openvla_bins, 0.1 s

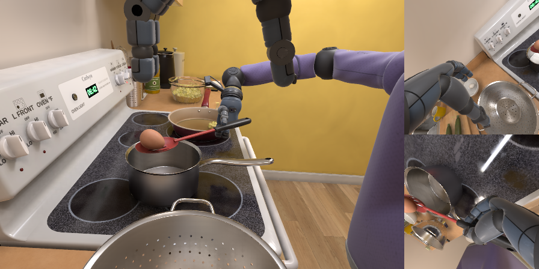R 57 -21 643, -8 39 -92, -11 91 39, 7, tips 18 28 105, 26 51 106, 7 51 106. L 10 -51 180, -6 91 40, 100 6 2, 83, tips 17 11 104, 26 -92 107, 7 -92 107. Camera 373, 7 -91 -41

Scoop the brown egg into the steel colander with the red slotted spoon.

128 128 128 128 128 128 0 128 128 128 128 128 128 128 128 128 128 128 128 128 128 128 255 128 128 128 128 128 128 128 128 128
